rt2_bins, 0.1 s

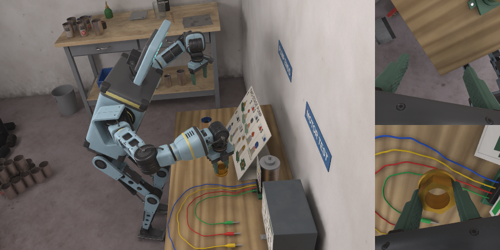R 575 -370 149, 0 -1 -100, 78 62 -1, 43. L 405 194 273, 0 1 -100, -56 -83 -1, 81. Base. Camera 744 -1455 1256, -21 77 -61, 98 17 -12

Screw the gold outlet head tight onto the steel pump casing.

0 123 143 135 128 129 149 178 128 128 128 128 128 128 68 128 128 128
